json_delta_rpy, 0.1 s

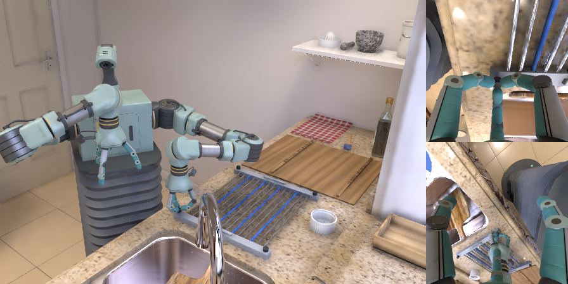R 340 -61 488, 0 0 -100, -82 58 0, 142, tips 0 -82 147, 71 41 147, -71 41 147. L 354 154 284, 3 -3 -100, 43 90 -2, 12, tips 0 15 132, 12 -6 133, -12 -6 132. Base. Camera 1530 -233 1128, -83 36 -42, 39 92 2

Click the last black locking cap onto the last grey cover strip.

{"left": {"grip": 0.00, "index": {"index_x": 1.0, "index_y": -1.0, "index_z": 1.1}, "middle": {"middle_x": -2.0, "middle_y": 0.0, "middle_z": 1.0}}}
